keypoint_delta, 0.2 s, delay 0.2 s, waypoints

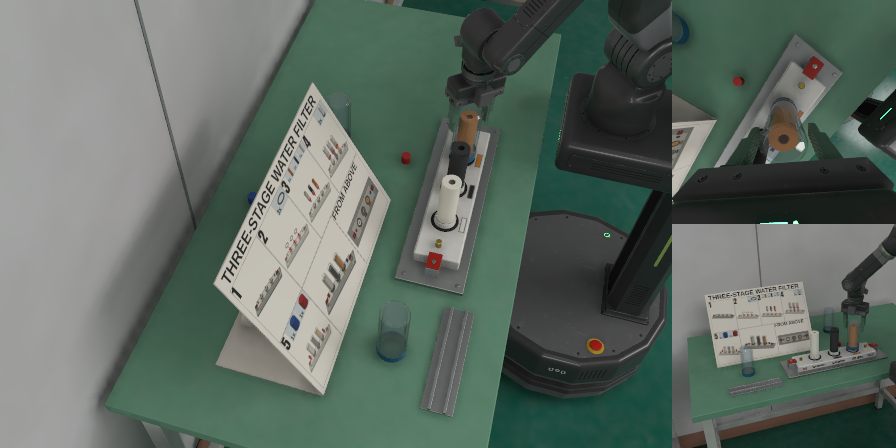R 273 1092 1116, 0 100 0, 92 0 39, 67. Base. Camera 1248, -1 79 61, 100 1 0

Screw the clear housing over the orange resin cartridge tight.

R501500500540500508459501491 B500500500
